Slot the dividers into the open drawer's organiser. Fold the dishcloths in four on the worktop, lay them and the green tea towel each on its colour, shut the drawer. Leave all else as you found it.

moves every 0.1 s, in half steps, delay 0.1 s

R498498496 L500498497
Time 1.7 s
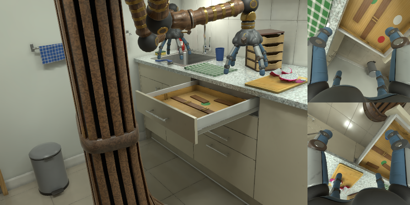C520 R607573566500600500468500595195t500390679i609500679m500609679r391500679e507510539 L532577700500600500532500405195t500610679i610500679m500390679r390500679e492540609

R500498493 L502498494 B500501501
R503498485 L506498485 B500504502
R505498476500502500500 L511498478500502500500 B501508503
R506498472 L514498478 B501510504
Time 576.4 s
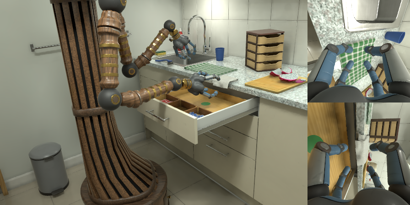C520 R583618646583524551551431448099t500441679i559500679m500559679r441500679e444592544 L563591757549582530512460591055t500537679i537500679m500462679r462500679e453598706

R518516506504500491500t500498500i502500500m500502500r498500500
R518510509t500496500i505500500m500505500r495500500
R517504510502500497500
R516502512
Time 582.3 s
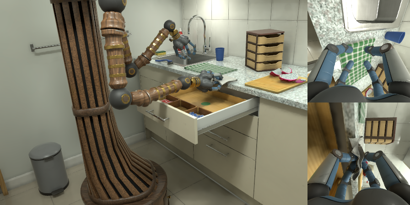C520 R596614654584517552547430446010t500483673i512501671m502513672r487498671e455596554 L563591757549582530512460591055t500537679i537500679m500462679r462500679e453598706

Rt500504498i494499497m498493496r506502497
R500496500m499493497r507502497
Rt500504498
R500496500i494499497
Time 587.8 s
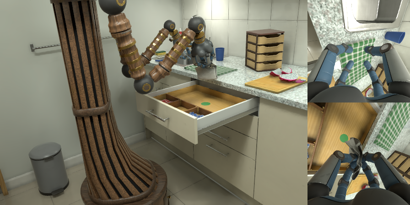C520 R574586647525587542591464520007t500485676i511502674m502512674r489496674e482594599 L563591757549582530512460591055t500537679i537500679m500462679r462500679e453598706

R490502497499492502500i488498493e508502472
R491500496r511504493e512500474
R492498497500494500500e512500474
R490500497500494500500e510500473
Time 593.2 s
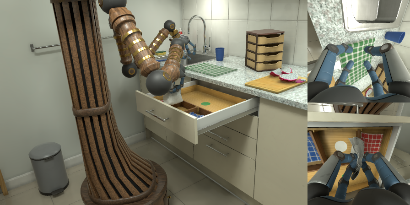C520 R521618637485596524525480595008t500485676i511502675m501512675r489496675e501571522 L563591757549582530512460591055t500537679i537500679m500462679r462500679e453598706

R498526496
R499526494
R499524494
R500524493498500499500
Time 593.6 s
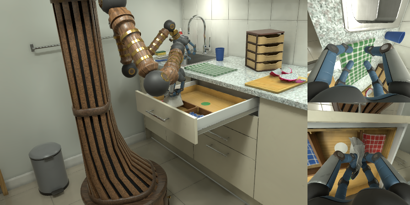C520 R521624636485596525525479595008t500485676i511502675m501512675r489496675e499571521 L563591757549582530512460591055t500537679i537500679m500462679r462500679e453598706

R504524491
R505520489497500498500
R506514485
R509512482497500498500
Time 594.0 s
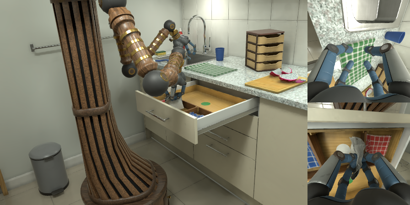C520 R522630634486596523524481595008t500485676i511502675m501512675r489496675e498570519 L563591757549582530512460591055t500537679i537500679m500462679r462500679e453598706

R513510479497500498500e499498494
R513510479496500499500e499498494
R511510478497500498500e500494493
R511510478495500496500e500490490
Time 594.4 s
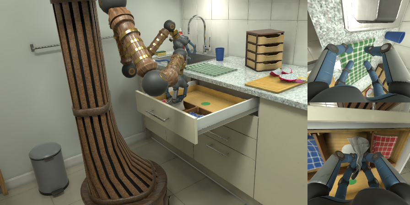C520 R525632629487597521524482595008t500485676i511502675m501512675r489496675e498569517 L563591757549582530512460591055t500537679i537500679m500462679r462500679e453598706

R511512478495500496500e502492491
R513512479495500496500e502494494
R511514481
R510514483497500498500
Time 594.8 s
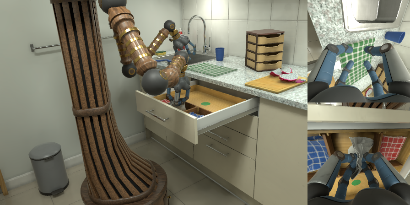C520 R528635625489598518524485596008t500485676i511502675m501512675r489496675e498567515 L563591757549582530512460591055t500537679i537500679m500462679r462500679e453598706

R509514482495500496500
R507514483
R508512486497500498500
R507510488
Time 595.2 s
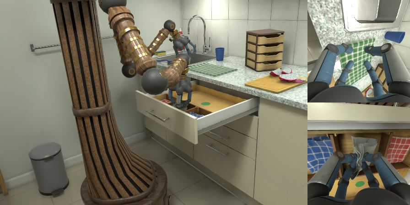C520 R530638620491598516523487596008t500485676i511502675m501512675r489496675e497566513 L563591757549582530512460591055t500537679i537500679m500462679r462500679e453598706

R504508491497500498500
R503504492
R501502496
hold
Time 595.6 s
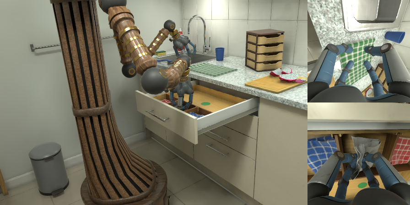C520 R532640618492599514523489597008t500485676i511502675m501512675r489496675e497565512 L563591757549582530512460591055t500537679i537500679m500462679r462500679e453598706

hold
hold
R499498502498500499500i489498494m499488493r511504494
R500498500496500499500t500503498i496498498m499496497r503504498
R500496500t500493502i509498503m499508502r490504503
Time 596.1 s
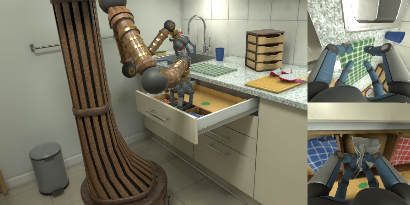C520 R532640618492599513523489597008t500485676i511502675m501512675r489496675e498565513 L563591757549582530512460591055t500537679i537500679m500462679r462500679e453598706

R499496502i510498504m499509503r490504504
R499496502t500488502i517498504m499515503r484503504
R497494500t500496501i507500502m500507502r493501502
R497494500t500494501i508500501m500508501r492500501
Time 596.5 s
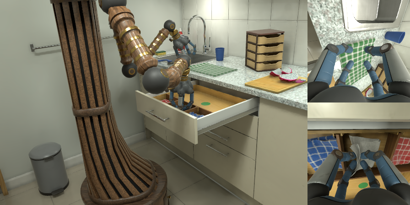C520 R532640618492599512523490597030t500475679i524500679m500524678r476500679e499565513 L563591757549582530512460591055t500537679i537500679m500462679r462500679e453598706

R497494500t500498500i502500500m500502500r497500500
Rt500493500i507500500m500507500r493500500
R498494499t500498500i502500500m500502500r498500500
R500494500t500494500i506500500m500506500r494500500
